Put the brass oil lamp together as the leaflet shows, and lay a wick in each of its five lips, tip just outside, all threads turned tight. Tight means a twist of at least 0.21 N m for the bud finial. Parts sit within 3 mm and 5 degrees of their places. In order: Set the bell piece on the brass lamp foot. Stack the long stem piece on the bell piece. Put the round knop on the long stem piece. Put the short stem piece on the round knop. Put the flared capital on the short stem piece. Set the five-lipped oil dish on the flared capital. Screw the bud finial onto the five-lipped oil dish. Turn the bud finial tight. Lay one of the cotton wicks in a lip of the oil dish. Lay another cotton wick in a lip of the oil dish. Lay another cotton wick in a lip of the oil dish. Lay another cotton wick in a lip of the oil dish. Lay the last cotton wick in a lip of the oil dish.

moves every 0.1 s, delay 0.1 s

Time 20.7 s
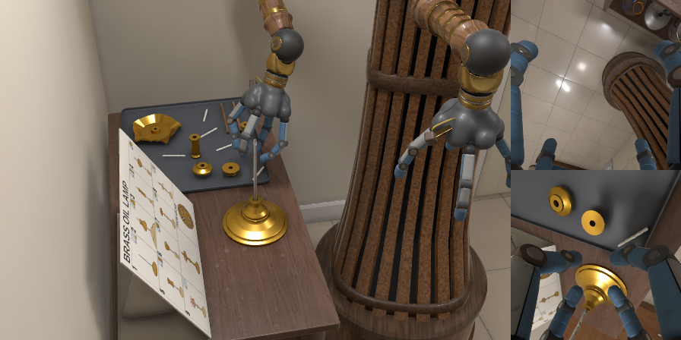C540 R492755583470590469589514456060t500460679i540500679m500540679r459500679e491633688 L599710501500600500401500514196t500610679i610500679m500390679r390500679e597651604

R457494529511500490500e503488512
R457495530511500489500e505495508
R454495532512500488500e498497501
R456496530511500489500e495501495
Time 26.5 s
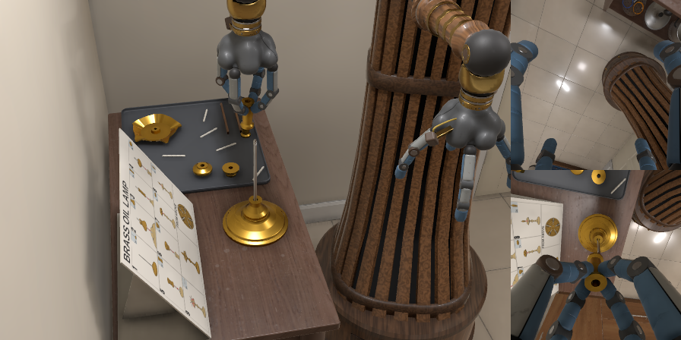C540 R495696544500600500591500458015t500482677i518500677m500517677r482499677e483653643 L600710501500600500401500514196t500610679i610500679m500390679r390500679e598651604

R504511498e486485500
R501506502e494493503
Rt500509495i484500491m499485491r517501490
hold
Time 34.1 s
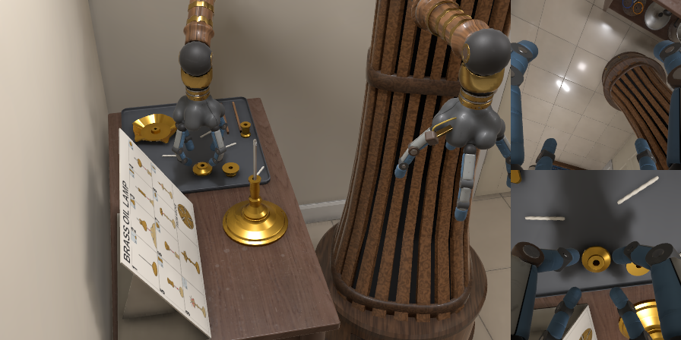C540 R461765589500600499572500430069t500456679i545500679m500544679r455500679e478631672 L600710501500600500401500514196t500610679i610500679m500390679r390500679e598651604

R502505501
hold
hold
R501509501e509512499
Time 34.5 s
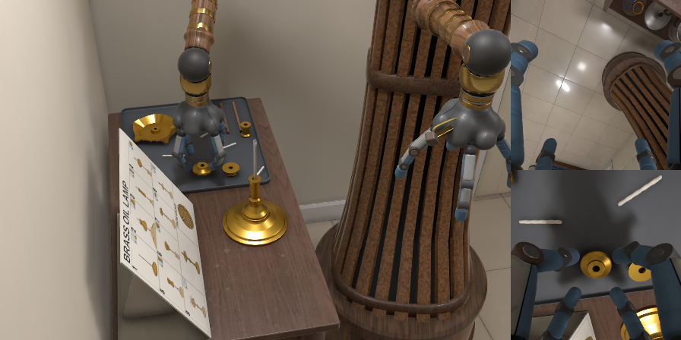C540 R461767589500600500571500430069t500456679i545500679m500544679r455500679e481636672 L600710501500600500401500514196t500610679i610500679m500390679r390500679e598651604

R501518501499500500500e518523498
R502521501e515521495
R502517501
R502510500500500501500
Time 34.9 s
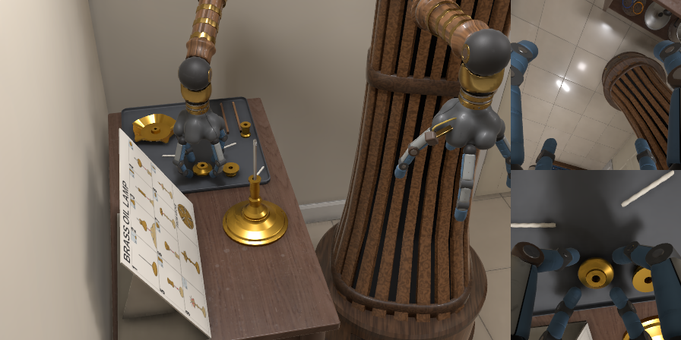C540 R462775589501600500571499430069t500456679i545500679m500544679r455500679e486643671 L600710501500600500401500514196t500610679i610500679m500390679r390500679e598651604

hold
hold
hold
Rt500506500i494500500m500495500r505500500
Rt500511500i489500500m500489500r511500500
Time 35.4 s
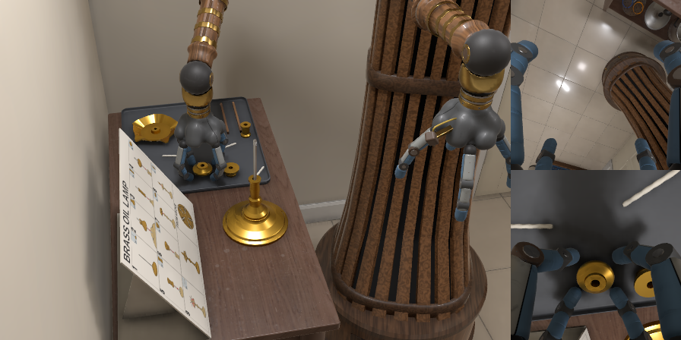C540 R462777589500600500571500430069t500456679i544500679m500544679r455500679e487644670 L600710501500600500401500514196t500610679i610500679m500390679r390500679e598651604

Rt500505498i494500498m500494498r506500498
Rt500511496i483500494m500483494r517500494
Rt500517493i475500489m500475489r525500489
Rt500518493i477500490m500476490r523500490
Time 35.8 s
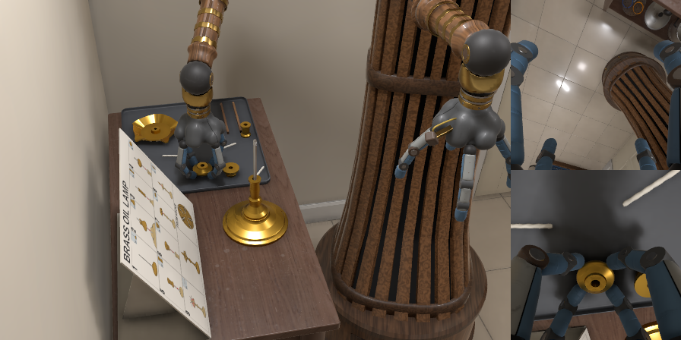C540 R462777589500600500571500430048t500466677i532500676m500534677r467500676e487644670 L600710501500600500401500514196t500610679i610500679m500390679r390500679e598651604

hold
Rm500477489
hold
hold
R501488501e506502505
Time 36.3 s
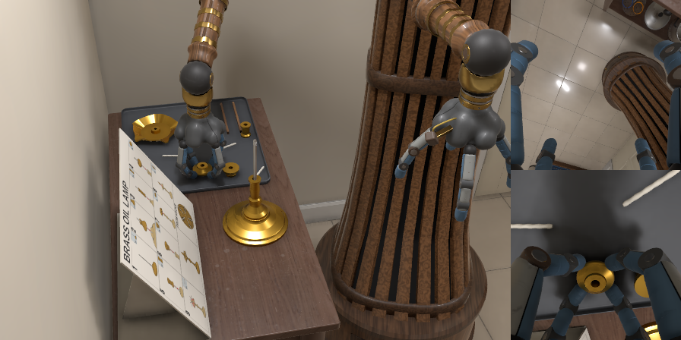C540 R462777589500600500571500430047t500467678i531499676m500533677r467500677e487644670 L600710501500600500401500514196t500610679i610500679m500390679r390500679e598651604

R502476500e511502511
R504467496e511501512
R508461492e513504510
R511456485e507502506
